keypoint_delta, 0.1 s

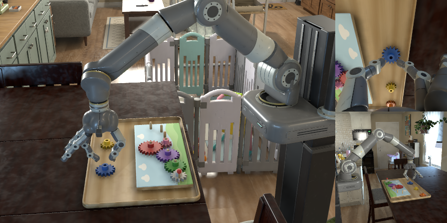R -220 775 1211, 0 100 0, -100 0 -3, 29, tips 0 -28 176, 30 124 157, 0 25 178, -30 125 157. Base. Camera 845, 0 45 89, 100 1 0

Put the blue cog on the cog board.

R500509500505500500496500499t500500500i500500500m500500500 B500500500
